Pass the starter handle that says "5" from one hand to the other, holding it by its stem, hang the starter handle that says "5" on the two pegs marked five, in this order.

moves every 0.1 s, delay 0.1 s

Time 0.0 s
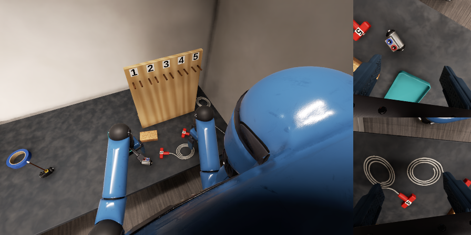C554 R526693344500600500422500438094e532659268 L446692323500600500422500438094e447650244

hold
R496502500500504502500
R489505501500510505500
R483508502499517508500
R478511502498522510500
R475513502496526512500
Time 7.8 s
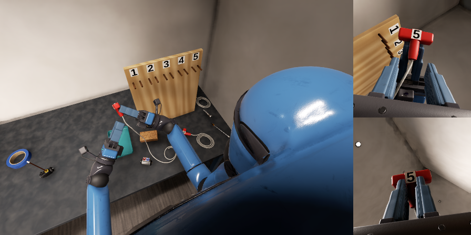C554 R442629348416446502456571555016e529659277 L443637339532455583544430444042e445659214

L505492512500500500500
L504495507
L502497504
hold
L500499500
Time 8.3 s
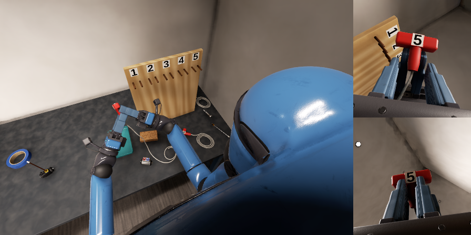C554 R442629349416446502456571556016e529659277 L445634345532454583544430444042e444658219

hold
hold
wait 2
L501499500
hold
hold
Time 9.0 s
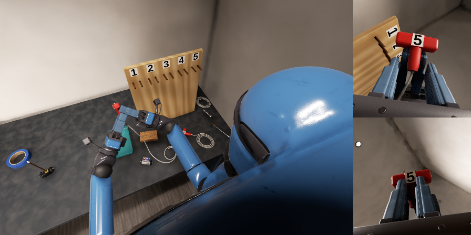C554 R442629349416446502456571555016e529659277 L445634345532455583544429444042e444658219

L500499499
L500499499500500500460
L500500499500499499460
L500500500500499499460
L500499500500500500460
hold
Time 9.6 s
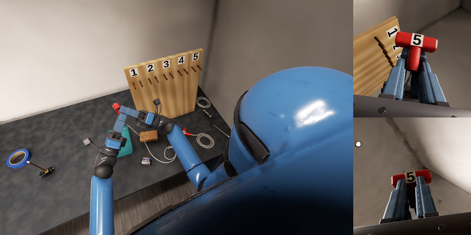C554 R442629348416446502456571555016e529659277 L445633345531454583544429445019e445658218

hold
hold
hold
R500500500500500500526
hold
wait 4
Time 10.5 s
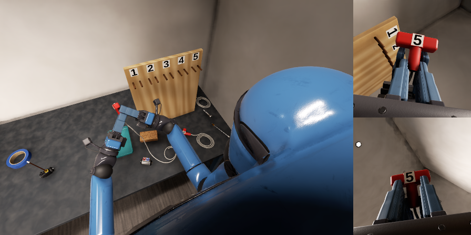C554 R442629349416446502456571555041e529659277 L445633345531454583544429445016e445658218

hold
hold
R503501500 L499501498
R508503501 L498503494
R514506503 L497505489
R520509504 L495507485
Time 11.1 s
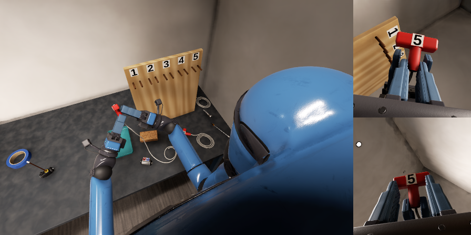C554 R445631349416446502456571555042e530659276 L444635343531454583544429445016e445658216

R520509504 L494509484
R516506503 L495507486
R509503502 L497505491
hold
R500500500
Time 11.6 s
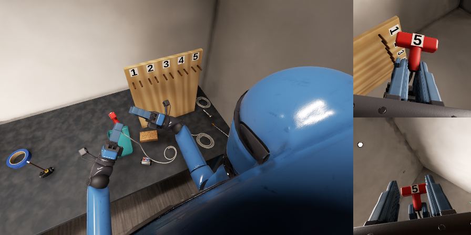C554 R452634351416446502456571555042e531659275 L442638337531454583544429445016e446659211

R500500500 L500500500
hold
hold
hold
R500499500
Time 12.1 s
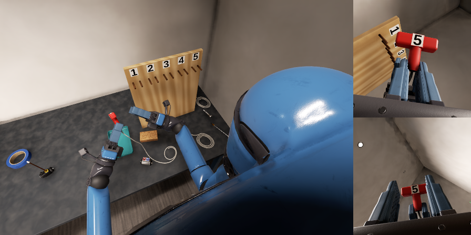C554 R452634351416446502456571555042e531659275 L442638337531454583544429445016e446659211

R500499500
hold
hold
B501497497
B503489487
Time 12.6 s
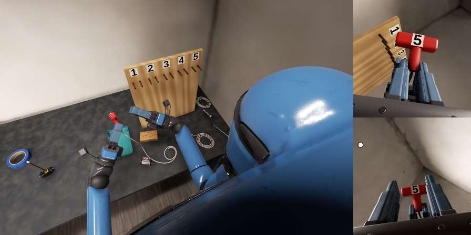C554 R452634351416446502456571555042e531659275 L442638337531454583544429445016e446659211

B505478473
B508467459
B510457447
B511448438
R504501503500500500500 B511443432
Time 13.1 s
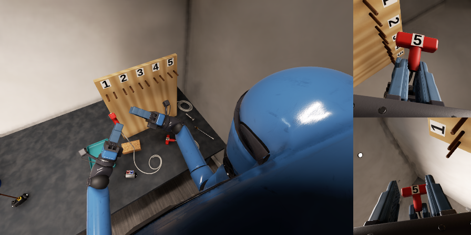C554 R452633351416446502456571555042e529659274 L442638337531454583544429445016e445659208

R503499500 B511441429
B511442428
B511444431
B510449437
B509456446
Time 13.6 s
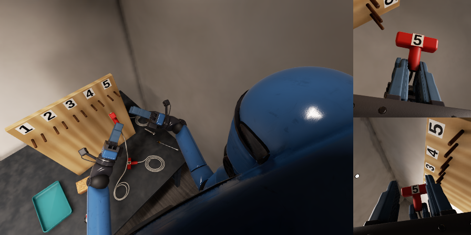C554 R452634350416446502456571555042e530659275 L442638337531455583544429445016e445659210

B508466457
B506477471
B503488485
hold
hold
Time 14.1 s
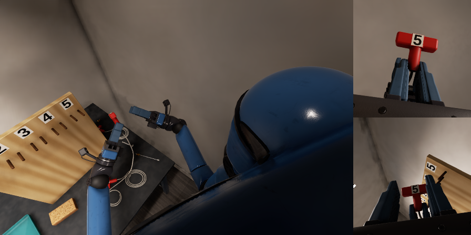C554 R452634350416446502456571555042e530659274 L442638336531455583544429445016e445659210

hold
hold
hold
hold
hold
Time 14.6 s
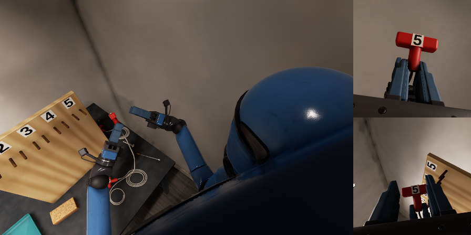C554 R452634350416446502456571555042e530659275 L442638337531455583544429445016e445659211

hold
hold
hold
hold
L497499501497495504500
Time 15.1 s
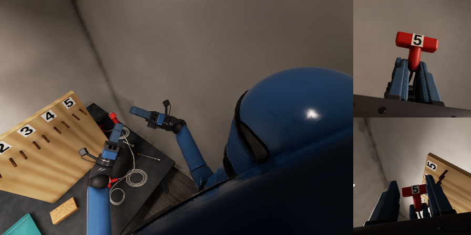C554 R452633351416446502456571556042e531659276 L442638337531454583544429445016e446659211

L493497502495489508500
L488493501494483512500
L485490501493478514500
L484489501493474515500
L484488502494473516500
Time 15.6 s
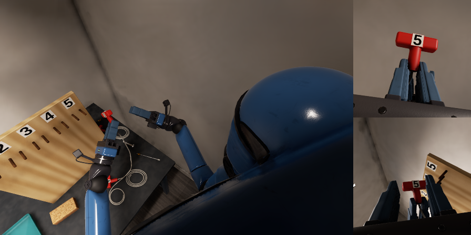C554 R452633351416446502456571556042e531659276 L435634338509470595574438474016e448659205

L487491502496476514500
L489495502497480511500
L490497502498481509500
L488500501499478512500
L486505499499473515500
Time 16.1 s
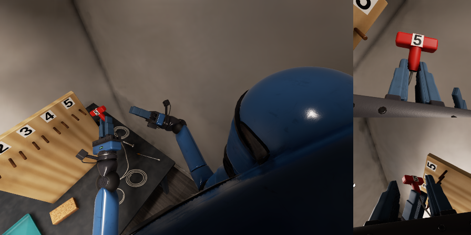C554 R452633351416446502456571556042e531659275 L428632339475473593590457512016e448659205

L484509496499471516500
L482512494499471517500
L480511492501472518500
L480510491502473519500
L483508490502475518500
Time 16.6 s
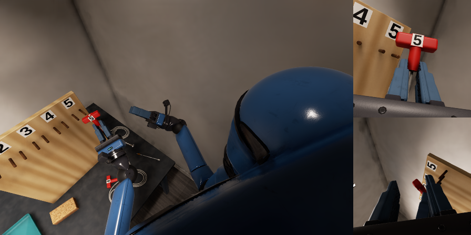C554 R452633351416446502456571556042e530659275 L420637336444460573582483554016e448659212

L486505491502478516500
L491503493502484513500
L494501495502489511500
L497500497502493507500
hold
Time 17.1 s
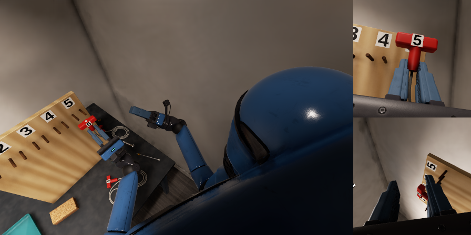C554 R452633351416446502456571556042e531659275 L414639332437441550562500578016e448657224

hold
hold
hold
hold
hold
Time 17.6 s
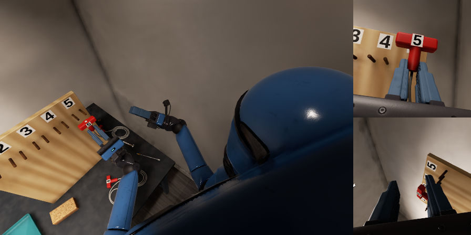C554 R452633351416446502456571556042e531659275 L414639332437441550562500578016e448657225

hold
hold
L494500508500499500500
L488500515500498499500
L483500518500498499500
